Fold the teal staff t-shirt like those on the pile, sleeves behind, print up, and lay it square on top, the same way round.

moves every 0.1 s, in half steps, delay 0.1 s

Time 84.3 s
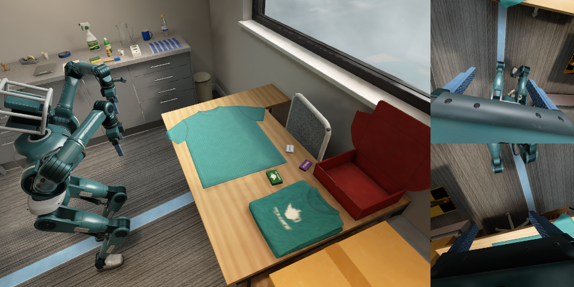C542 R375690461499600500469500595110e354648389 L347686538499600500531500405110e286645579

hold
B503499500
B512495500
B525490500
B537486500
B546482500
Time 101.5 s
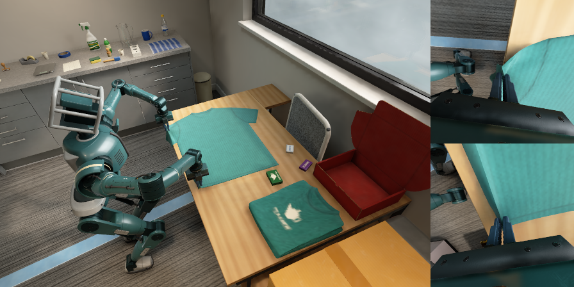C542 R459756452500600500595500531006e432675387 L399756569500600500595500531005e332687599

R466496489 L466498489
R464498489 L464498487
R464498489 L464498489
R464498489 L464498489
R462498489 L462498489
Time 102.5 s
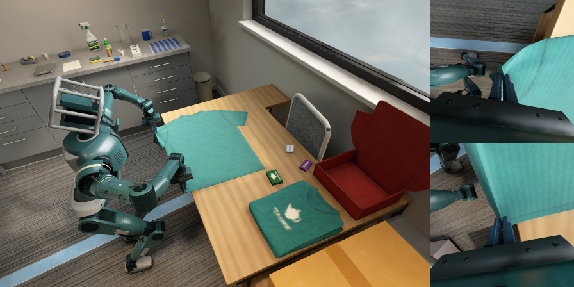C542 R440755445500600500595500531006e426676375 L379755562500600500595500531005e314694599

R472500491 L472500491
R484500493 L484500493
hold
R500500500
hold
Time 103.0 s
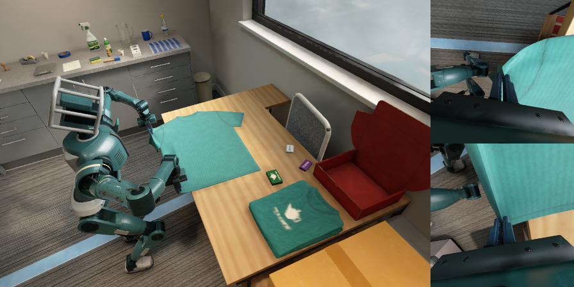C542 R434755443500600500595500531006e425676373 L374755560500600500595500531005e309697598

hold
hold
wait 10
R500496500 L500490500500498500500
R500492500 L500480500
R502490500500500502500e498490502 L502476500
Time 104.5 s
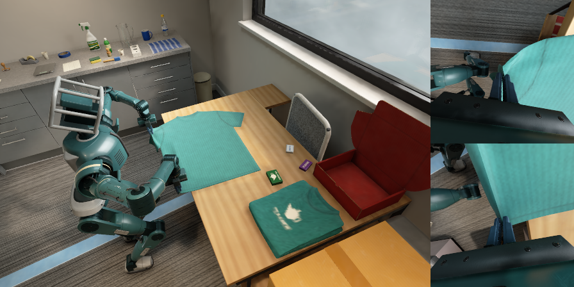C542 R434755443499600500595501531006e425676373 L374754560500600500595500531005e309697598

R502490500 L504476502498500500500
R504488502498500504500 L506474504498500502500
R504488502498500504500 L510470502
R506488502498500504500 L514470503500500502500
R508486500498500506500 L516470505
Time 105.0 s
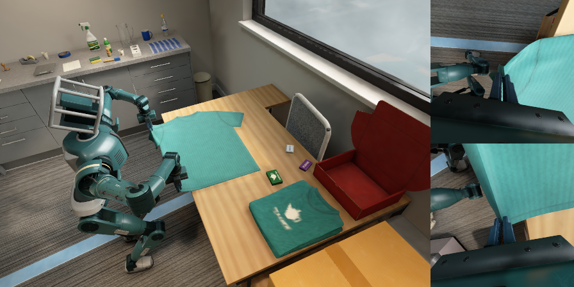C542 R435752444497600499595503531006e425674374 L375747561499600499595501532005e310695598

R510486502498500506500 L520468507500500502500
R512488504498500506500 L524468509498500504500
R514488505498500508500 L528468511
R516488505498500508500 L532470511500500504500e532470501
R518488505498500508500 L538472511500500504500e538466499
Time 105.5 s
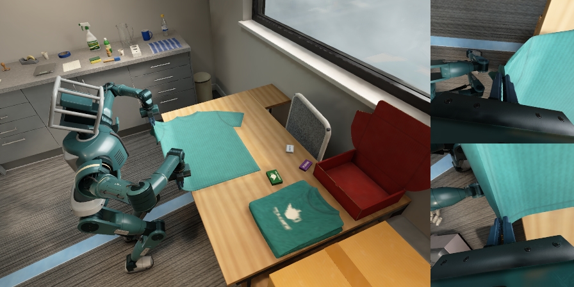C542 R438748445491600497595510531006e426673376 L381738563497600498595504532005e317690599

R520490507498500508500 L542472514498500504500e540468497
R520492507496500510500 L545476516
R522492507496500510500 L549480518500500504500
R526494507498500510500 L553484518498500506500
R528496509498500510500 L555488518498500504500
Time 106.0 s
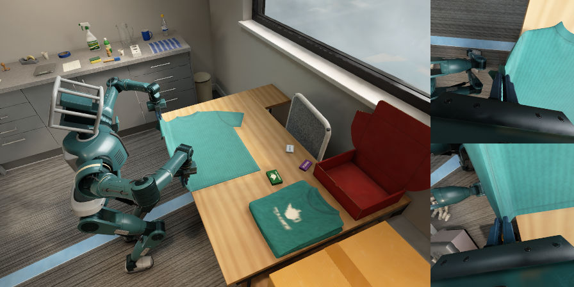C542 R443745446482598494593519531006e428673381 L393731567492600498594508532005e328682598

R528498509496500510500 L555492520500500504500
R528498509496500510500 L557496520500500504500
R528502509496500512500 L559502520498502506500
R528504509496500512500 L559506520498502506500e559488482
R528506509496500512500 L557512520498500506500e557490480
